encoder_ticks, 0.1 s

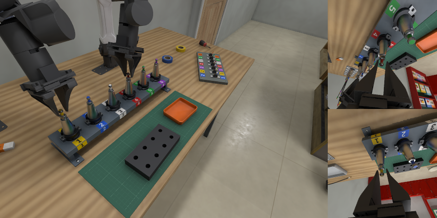R joints 38 -1 98 63 107 40, 324 -124 149, 42 -4 -91, 10 100 0, 21. L joints 29 5 93 63 74 -39, 347 115 150, 14 -40 -91, 94 33 0, 20. Camera 686 -269 472, -32 65 -69, 85 52 9
2477,2042,3167,2768,3263,2508,21,2380,2101,3105,2768,2887,1608,20

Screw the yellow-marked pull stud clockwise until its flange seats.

2446,2006,3205,2703,3144,2207,21,2411,2066,3146,2700,3008,1909,20
